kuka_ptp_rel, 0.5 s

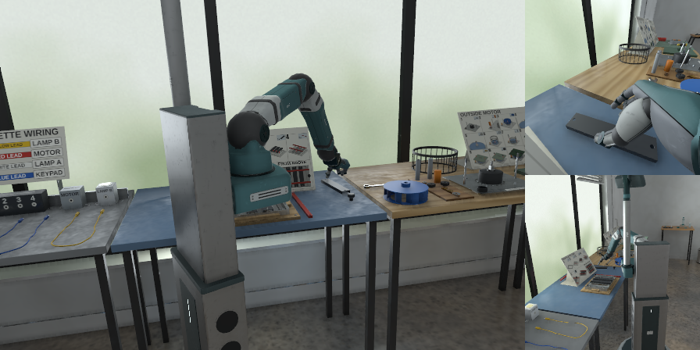R joints -31 69 76 -17 54, 683 411 62, 11 64 -76, 99 -17 0, 38, tips 15 11 125, 15 84 126, 6 44 74. Torso joints 767. Base. Camera -408 -961 573, 45 85 -27, 88 -48 -6

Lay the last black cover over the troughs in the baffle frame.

PTP_REL {A1 -0.05, A2 5.85, A3 -4.28, A4 -1.59, A5 0.03}
GRIP(38.5)
